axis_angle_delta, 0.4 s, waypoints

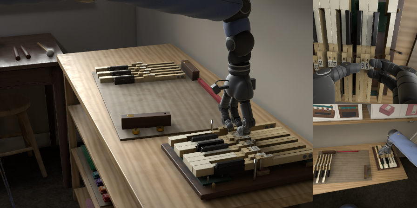R 845 -660 78, 2 -1 -100, 2 100 -1, 17, tips 0 -21 159, 15 19 161, -15 17 160. Base. Camera 173 -1884 714, 30 88 -37, 94 -33 -1

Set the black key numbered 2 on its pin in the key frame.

position: -0.8 14.8 0.9; rotation: 0.02 0.61 -0.79 0.6; gripper: 1.5; thumb: 0.0 0.1 0.0; index: 0.0 -0.2 -0.1; middle: 0.0 0.0 0.0
base: 0.0 0.0 0.0
